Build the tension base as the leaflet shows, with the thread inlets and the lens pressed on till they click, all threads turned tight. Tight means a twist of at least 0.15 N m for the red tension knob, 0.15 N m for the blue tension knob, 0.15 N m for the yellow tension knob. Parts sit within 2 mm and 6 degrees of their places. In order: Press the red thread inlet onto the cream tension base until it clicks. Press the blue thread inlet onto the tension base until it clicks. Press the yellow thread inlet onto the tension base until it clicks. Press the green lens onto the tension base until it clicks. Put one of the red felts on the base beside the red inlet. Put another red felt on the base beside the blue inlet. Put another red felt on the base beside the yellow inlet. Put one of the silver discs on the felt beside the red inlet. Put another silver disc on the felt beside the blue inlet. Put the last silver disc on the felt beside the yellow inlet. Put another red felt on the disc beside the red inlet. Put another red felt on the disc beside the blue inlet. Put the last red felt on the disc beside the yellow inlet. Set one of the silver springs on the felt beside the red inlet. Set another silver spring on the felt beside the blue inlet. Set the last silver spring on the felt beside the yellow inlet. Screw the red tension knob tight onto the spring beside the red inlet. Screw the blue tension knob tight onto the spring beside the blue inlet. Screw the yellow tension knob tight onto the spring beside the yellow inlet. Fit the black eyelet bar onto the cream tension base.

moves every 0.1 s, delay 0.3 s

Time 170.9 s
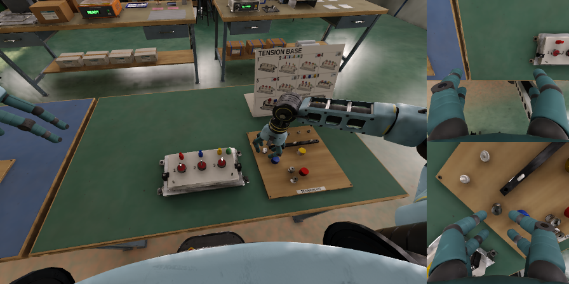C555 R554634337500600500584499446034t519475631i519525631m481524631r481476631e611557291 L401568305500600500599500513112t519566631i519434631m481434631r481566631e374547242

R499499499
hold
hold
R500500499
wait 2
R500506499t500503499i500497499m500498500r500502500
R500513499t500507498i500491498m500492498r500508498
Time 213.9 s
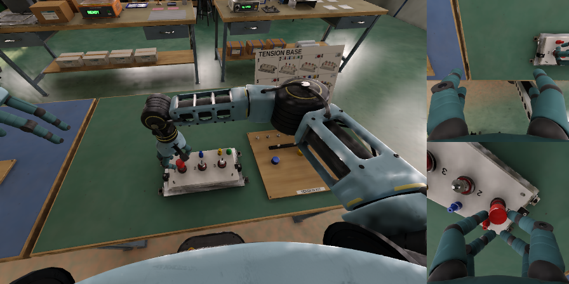C555 R469623320500600500428500430030t519477631i519523631m481511627r481489628e545559314 L401569305500600500599500512112t519566631i519434631m481434631r481566631e374547242

R501499488500431501500t500499500i500501500m500505501r500495502
R504499488500431500500m500503501
R506499489500430500500r500498501
R508499491500430500500
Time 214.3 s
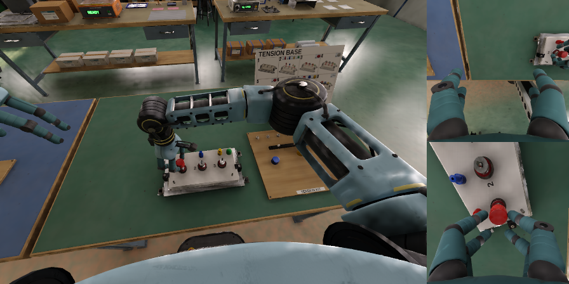C555 R467623317500600500490500400031t519477631i519524631m481521630r481480630e544558314 L401569305500600500599500513112t519566631i519434631m481434631r481566631e374547242

R510499492500430500500
R511499494500430500500
R512500496500430500500
R512500498500431500500
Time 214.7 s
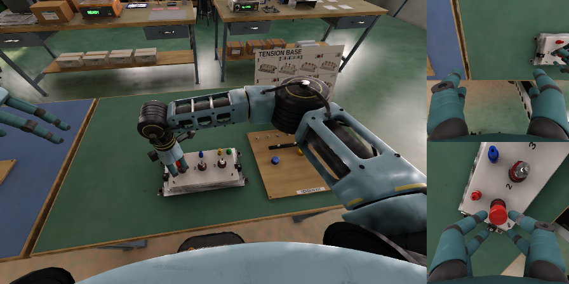C555 R469623313500600500569500427032t519476631i519524631m481523631r481476631e545558314 L401569305500600500599500513112t519566631i519434631m481434631r481566631e374547242

R512500500500431500500
R511499503500430500500
R510499505500430500500
R509499507500430500500
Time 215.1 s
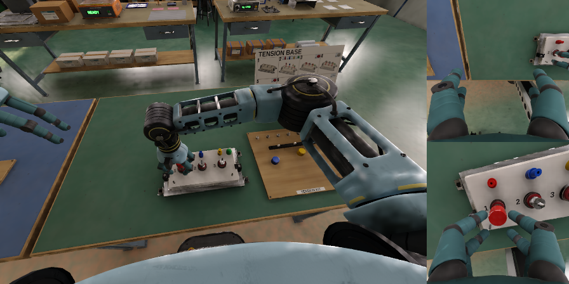C555 R472623312500600500600500504032t519476631i519524631m481523631r481476631e548557315 L401569305500600500599500513112t519566631i519434631m481434631r481566631e374547242

R508500508500430500500
R505500509499430500500
R503500510500430500500
R500499511500431500500
